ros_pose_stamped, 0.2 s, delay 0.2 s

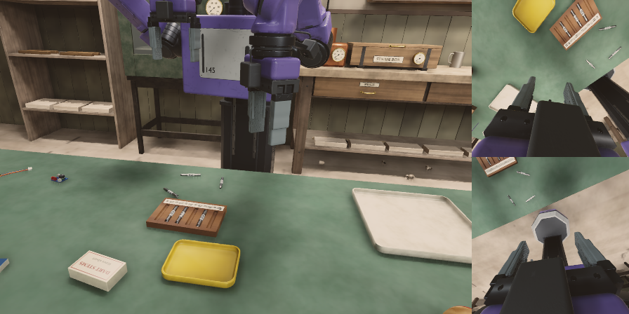R 355 -48 1036, 0 0 -100, 0 -100 0, 94. L 538 236 938, 0 1 -100, -70 -71 0, 59. Camera 1007 351 1096, -86 -31 -40, -35 94 3
right_pose: {position: {x: 0.3555, y: -0.0480, z: 1.0359}, orientation: {x: -1.000, y: 0.000, z: 0.000, w: 0.000}}
right_gripper: {position: 0.0940}
left_pose: {position: {x: 0.5381, y: 0.2356, z: 0.9381}, orientation: {x: -0.925, y: 0.380, z: 0.003, w: 0.002}}
left_gripper: {position: 0.0590}

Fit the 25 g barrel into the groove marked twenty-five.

right_pose: {position: {x: 0.3554, y: -0.0477, z: 1.0359}, orientation: {x: -1.000, y: 0.000, z: 0.000, w: 0.000}}
left_pose: {position: {x: 0.5705, y: 0.1831, z: 0.8818}, orientation: {x: -0.851, y: 0.525, z: 0.002, w: -0.002}}
